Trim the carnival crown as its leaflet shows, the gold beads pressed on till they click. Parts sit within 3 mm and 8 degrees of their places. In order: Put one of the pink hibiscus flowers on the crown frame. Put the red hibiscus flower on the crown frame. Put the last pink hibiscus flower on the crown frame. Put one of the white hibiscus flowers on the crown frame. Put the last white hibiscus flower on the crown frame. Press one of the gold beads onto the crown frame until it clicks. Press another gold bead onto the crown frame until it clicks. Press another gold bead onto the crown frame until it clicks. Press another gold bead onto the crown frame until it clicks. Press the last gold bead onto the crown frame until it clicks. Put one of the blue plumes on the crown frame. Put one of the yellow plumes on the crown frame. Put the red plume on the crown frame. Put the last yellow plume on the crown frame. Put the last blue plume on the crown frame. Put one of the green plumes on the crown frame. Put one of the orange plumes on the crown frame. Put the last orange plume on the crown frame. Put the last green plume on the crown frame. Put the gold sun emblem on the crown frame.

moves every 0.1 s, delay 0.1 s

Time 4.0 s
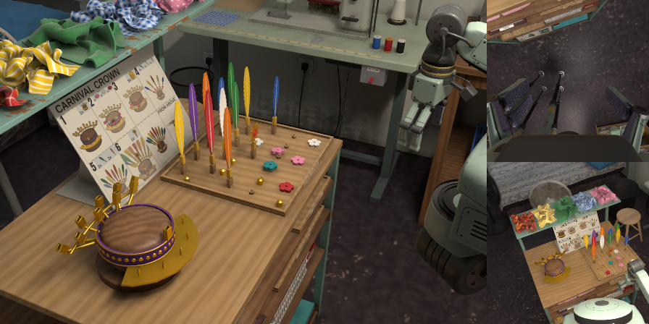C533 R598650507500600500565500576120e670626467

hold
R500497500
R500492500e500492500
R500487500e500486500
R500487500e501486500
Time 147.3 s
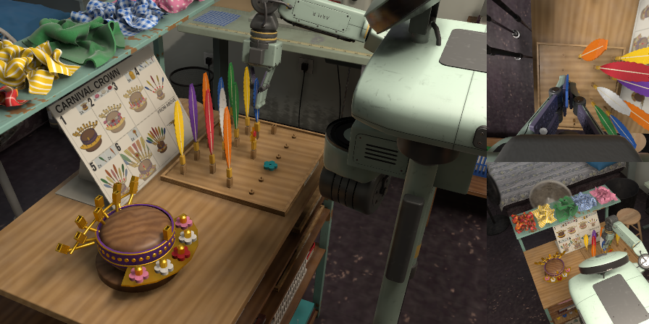C533 R508655553494598483407500537001e597619546

R469497452503498499500e473500514
R467498451503498499500e466499515
R467500453503498498500e459501516
R468500453502498498500e457494511
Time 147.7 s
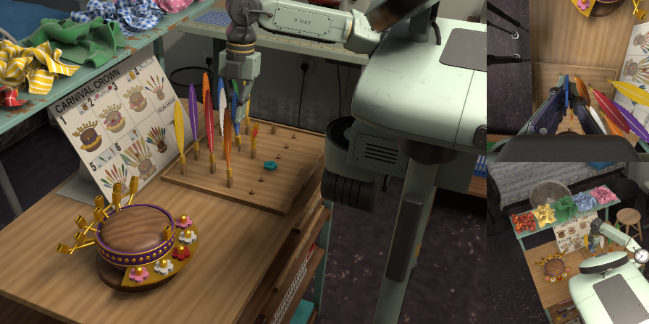C533 R495654533497599488406501534001e583618551

R468500452502498499500e453495510
R470499450503498499500e450494507
R471498449503498499500e450488501
R473497449502498498500e448488497
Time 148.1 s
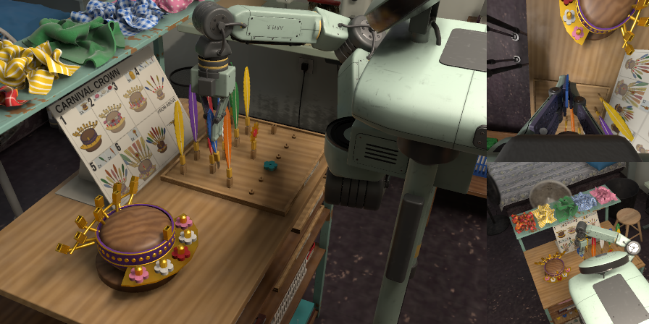C533 R483654513500600493405502531001e563614553

R475496449502498498500e445491495
R474496450502499498500e445490490
R473496450502499499500e441493486
R471496450502499498500e441491480
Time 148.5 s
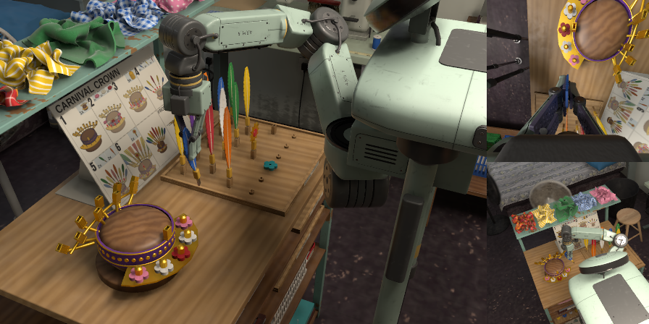C533 R472652492503600496405504530001e539610549

R469498452503500498500e440494476
R467499454504501498500e439497471
R464500455505501499500e442495464
R461501458505501499500e449491458
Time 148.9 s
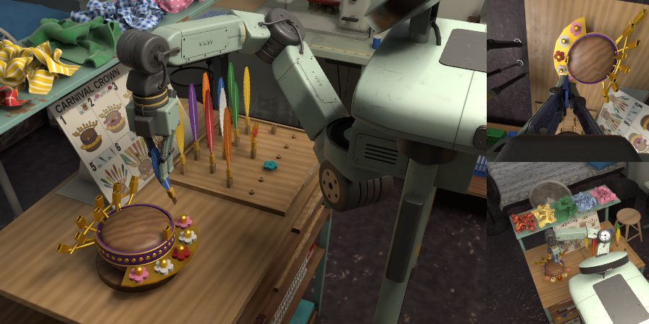C533 R458652472507600502405506531001e514607536

R458502462506501499500e454492454
R455504465506502499500e454497451
R454506468507503499500e458502450
R451507470507503500500
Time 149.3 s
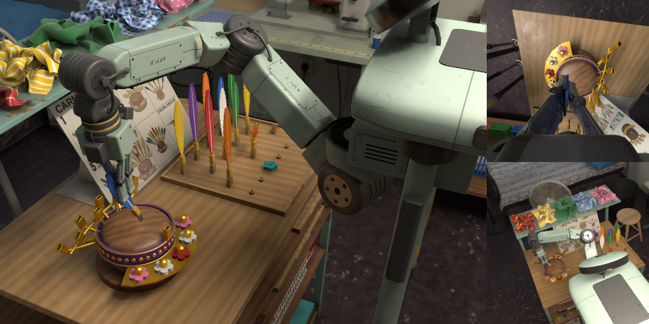C533 R441653457511599511406506534001e495606516

R449508472508502500500
R449509475508503500500
R448510476508503500500
R451510479508503500500
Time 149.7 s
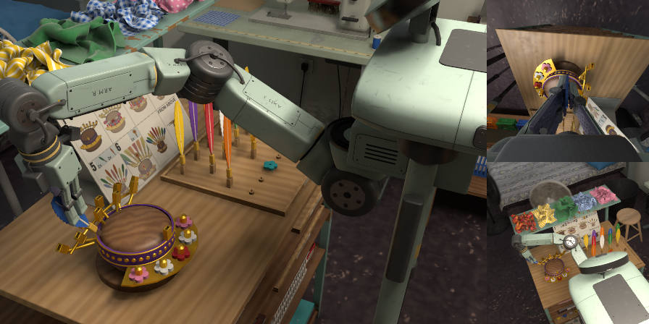C533 R420656445513597521408504538001e480612491

R455510483508502500500
R464510488507502501500
R473509493505501501500e495517444
R483507497504501501500e500510459
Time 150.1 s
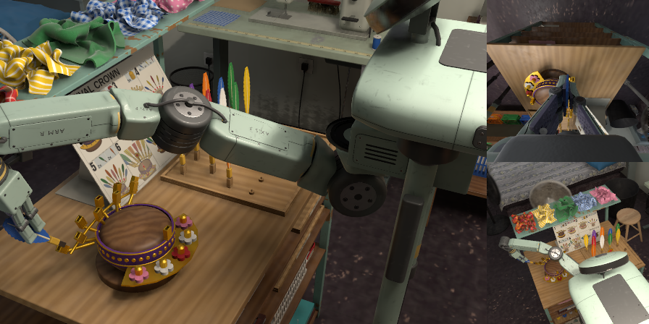C533 R405661439515594529409502542001e474622463

R492502501
hold
hold
R499500501
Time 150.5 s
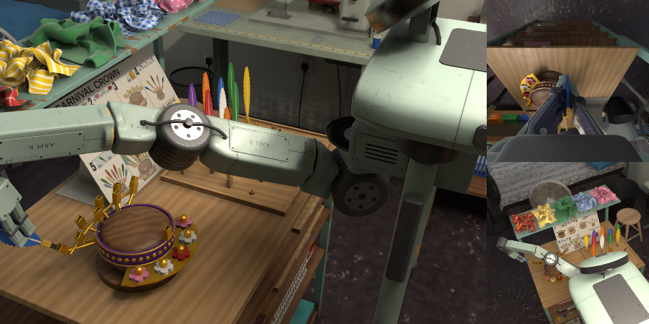C533 R403661439514594531409500542001e474622458

hold
hold
hold
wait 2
R501502501
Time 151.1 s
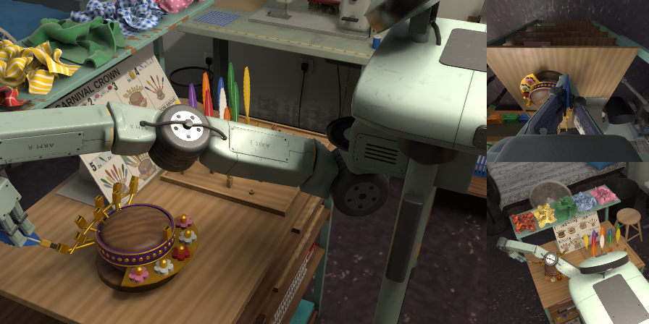C533 R403661439514594531409500542001e474623458

R502503503
R502504504
R502504503
R501504503
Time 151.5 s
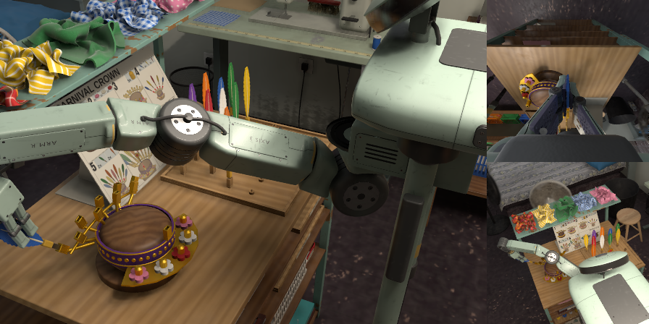C533 R404663440514594531409500542001e474621462

R501504504
R501504504
R502504503
R502504503
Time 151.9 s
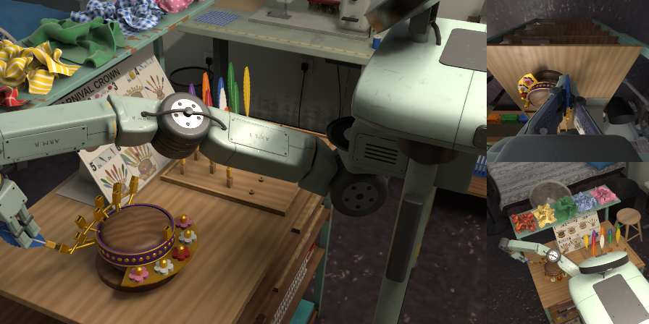C533 R404664442514594531409500542001e474620466

R502504503
R501504504
R501504503
R502504503
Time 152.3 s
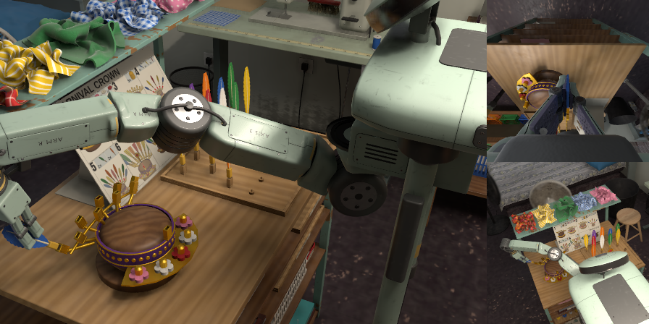C533 R405666443514594531409500542001e474620469

R502504503
R501503502
hold
hold
R500500500
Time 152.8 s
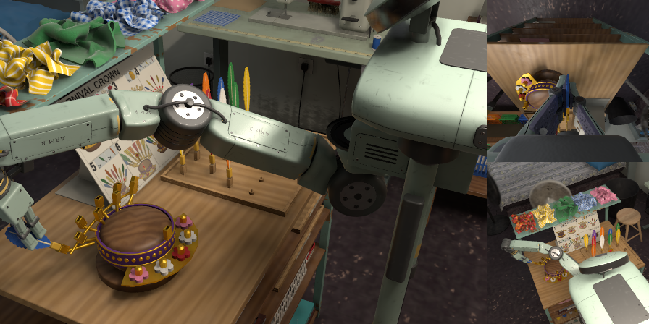C533 R405667444514594531409500542001e474619470

hold
hold
hold
R500500500500500500524
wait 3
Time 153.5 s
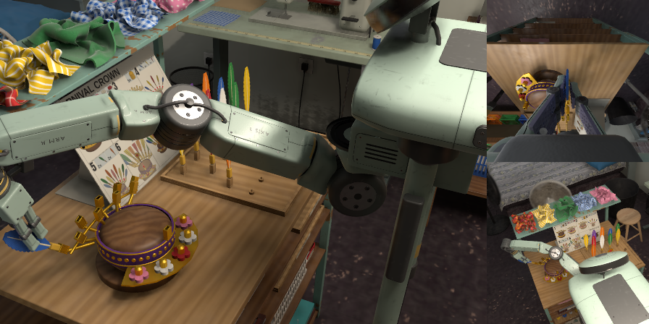C533 R405667444514594531409500542016e474619470

hold
hold
R501499503
R504495510
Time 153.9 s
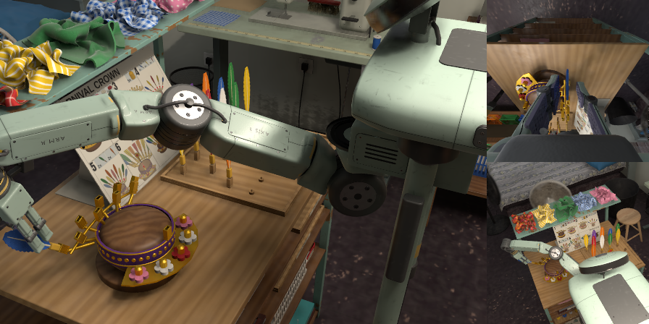C533 R405667444514594531409500542030e474619471

R507491516
R509489517
R512492515500499500500
R519496513499498500500
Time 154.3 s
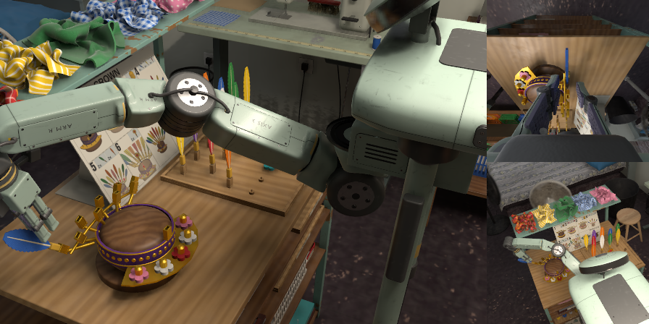C533 R408663450514594531409500542030e477614480

R529499514498497501500
R540501516498495501500e523480551
R547501518497494501500e525488558
R550502520496495501500e528494559
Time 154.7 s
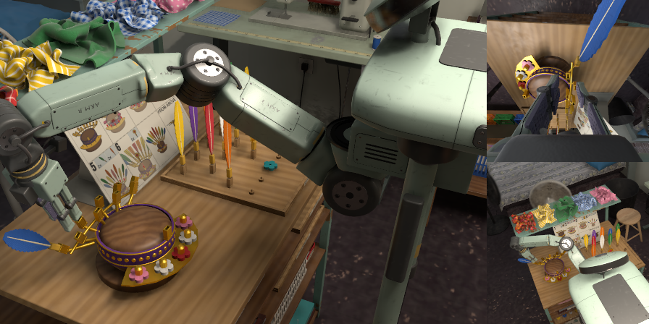C533 R422663456510595530407499536030e486606500

R552502522496495501500e530499557
R554502524496495501500e531507557
R552501525496495501500e531511553
R549500528496496501500e531518551
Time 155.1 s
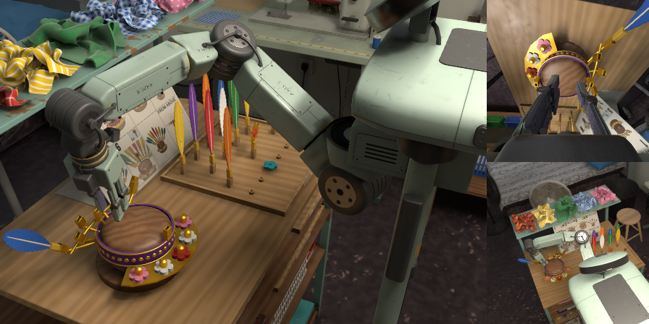C533 R443664465505597525404497529030e499607523

R548498530496497500500e536516547
R547496534495498500500e543513544
R544494537495499500500e552506539
R540493540495501499500e557505535
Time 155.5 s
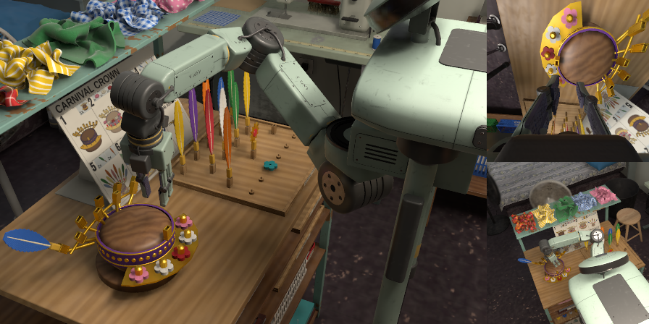C533 R463663478501598519403496524030e517612542

R537492543494502499500e558511531
R533489545494503499500e556518528
R531488547494505499500e558517523
R530488549493506498500e563507514
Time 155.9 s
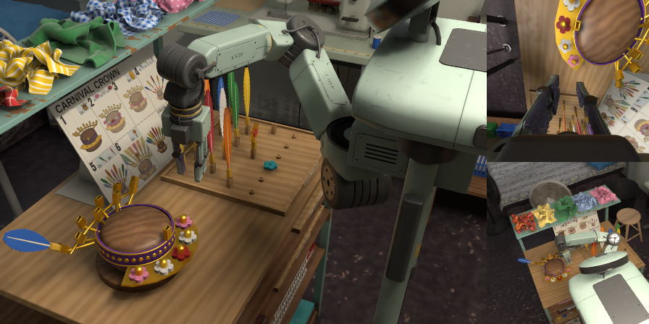C533 R478659496501599511404498528030e542618554

R529488549493507499500e565504507
R529489549493508500500e565504502
R530492547494509501500e565503496
R531494548494509502500e560509494
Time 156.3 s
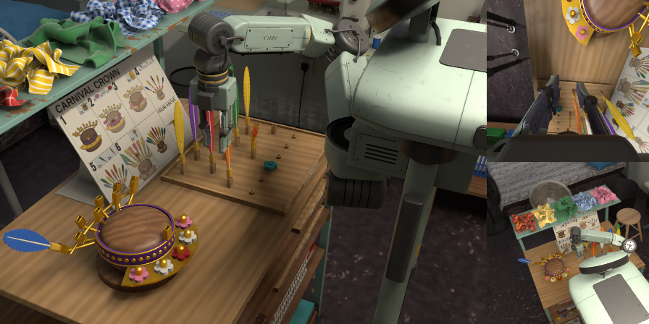C533 R490655516502600501407501537030e569619555

R530496548495508503500e556509490
R525498550495506503500e547508489
R521498553495505503500e537508490
R517499555496503503500e527504490
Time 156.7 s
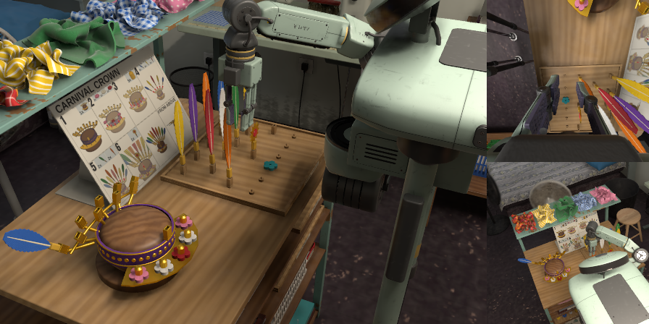C533 R502653536497600493412501547030e590624551

R512499556497501503500e515503494
R507498556497500502500e506496496
R505498558497500502500e498494499
R503498557498499502500
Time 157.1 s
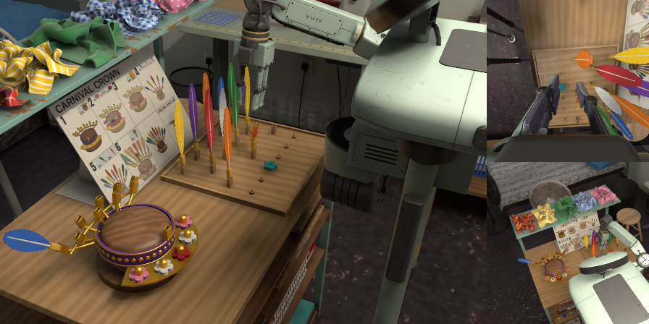C533 R506653560493599486412500548030e593623550

R501498557498499501500
R499498558498498501500
R498499558498498501500
R498499556498498501500e469493507
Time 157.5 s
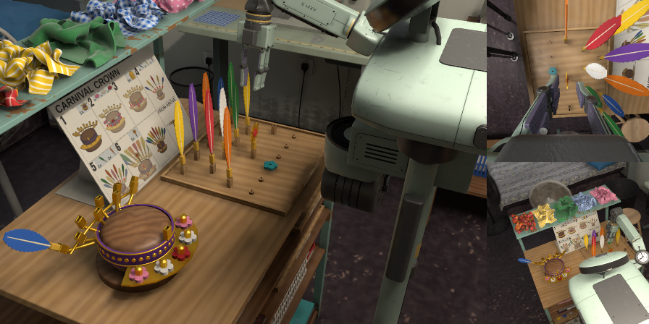C533 R507652584491598481411500546030e584625554

R497499556499498501500e463491507
R496498555500498502500
R495500549499498501500
R496502539499498501500
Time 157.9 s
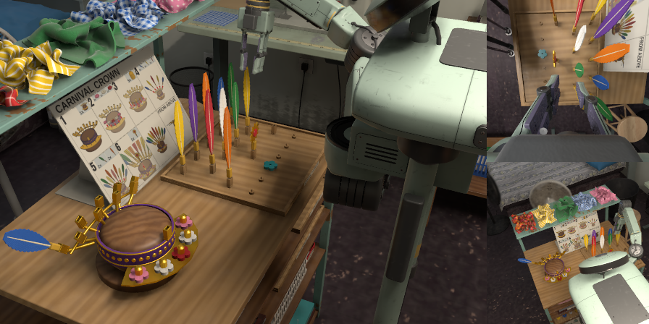C533 R507651606489597478410500544030e567623557

R496504527
R498509514
R498516505
R499526500
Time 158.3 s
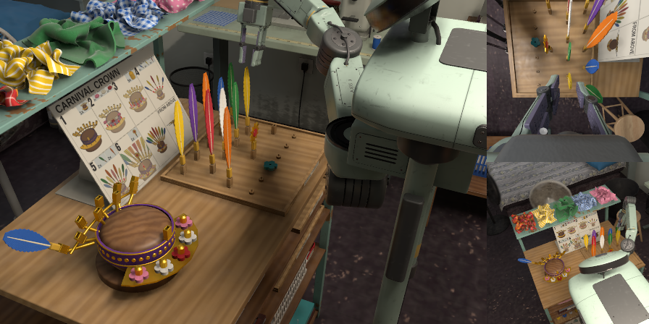C533 R506654616488596476410500543030e559625558

R500534499
R501538499
R501537500
R501531500
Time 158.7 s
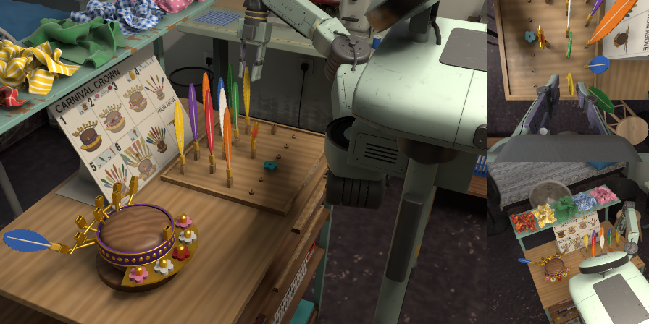C533 R506668616489597477410500543030e566633560

R500521500
R500510499
R500503500
hold
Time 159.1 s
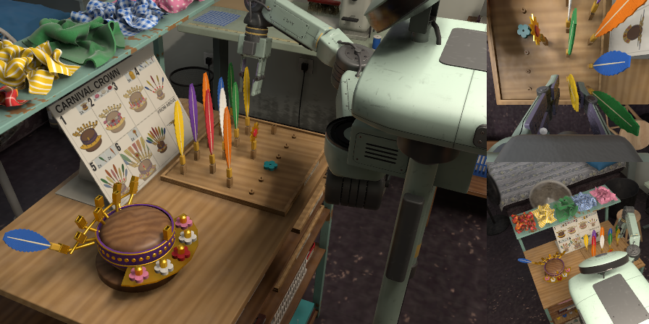C533 R506675616489597477410500543030e568635561

R500500500
hold
hold
R500500500500500500470
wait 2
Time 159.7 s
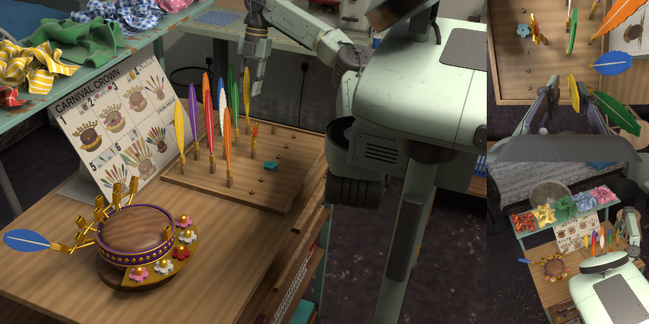C533 R506675616489597477410500543024e568635561

hold
hold
hold
hold
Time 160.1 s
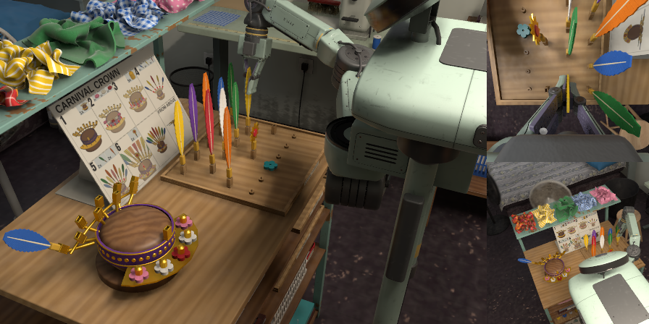C533 R506675616489597477410500543002e568635561

hold
hold
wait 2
R500493500
R500484500
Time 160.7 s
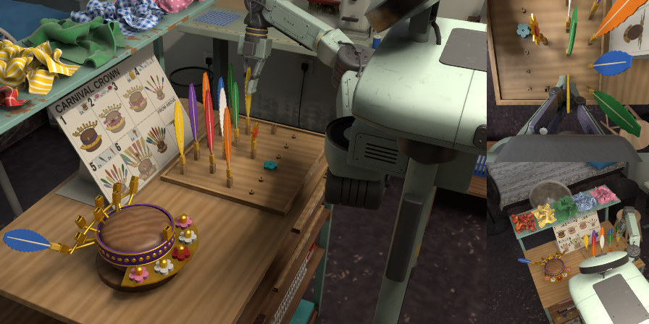C533 R506675616489597477410500543001e568635560

R500479500
R500480499
R499482493
R499482486
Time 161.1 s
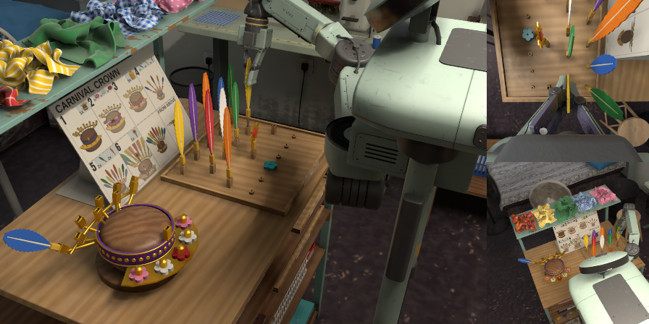C533 R506666615489597477410500543001e567631560

R499481474500500501500
R498480461500500502500
R497482451500500502500e536488488
R497484446500500502500
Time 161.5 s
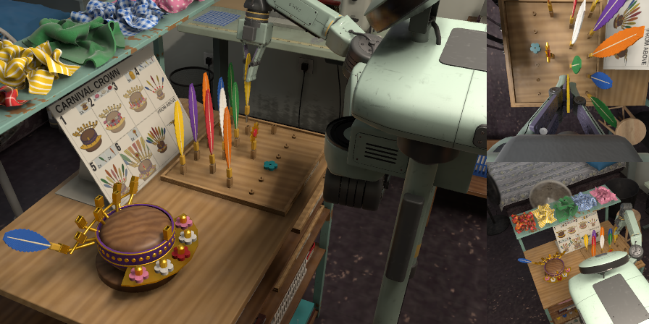C533 R505659600487597479410497543001e578627556

R497487445500500502500
R496489443500499502500
R496490442500499501500
R496491443501500500500
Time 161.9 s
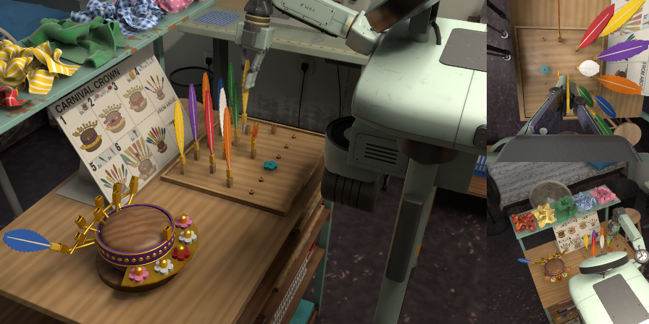C533 R504654577485597480409495542001e590622551

R496491443502500499500
R496492444502499499500
R494493444502498498500e502498498
R492493443503498497500e495501503
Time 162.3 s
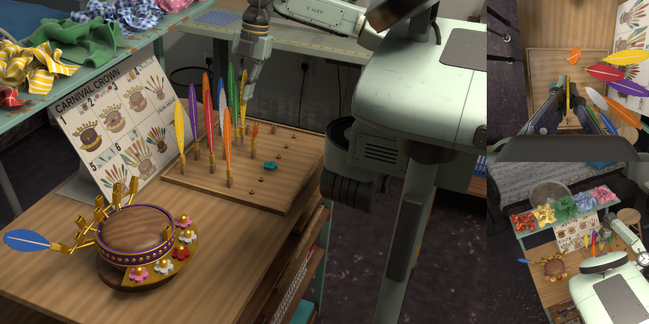C533 R502651553487598485409494541001e595618546

R489493444503497497500e484503509
R487491444503497498500e479497508
R484490446502497499500e472499511
R482490447501496499500e467495510
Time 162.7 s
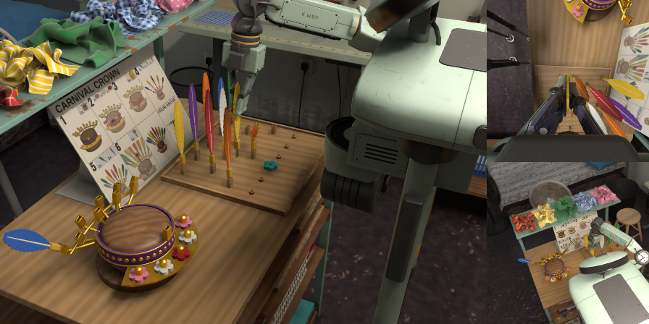C533 R498647531491599490407495538001e587617549

R479489446501496500500e459497512
R479489448501497501500e458492508
R476489448500497501500e455488504
R474489449500497501500e450488501
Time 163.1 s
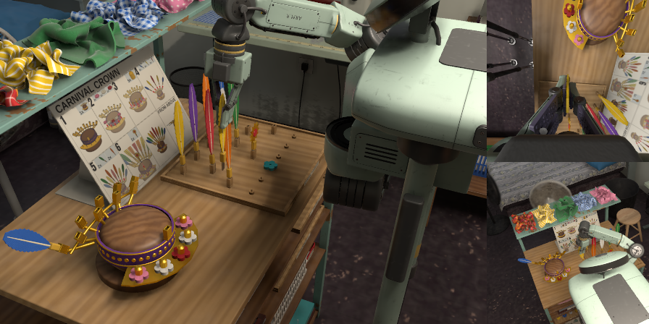C533 R489643509491599492406494533001e570613552

R471490451500497501500e449485495
R468490452500498502500e449482490
R465492455501499501500e444486488
R462493458e441490485
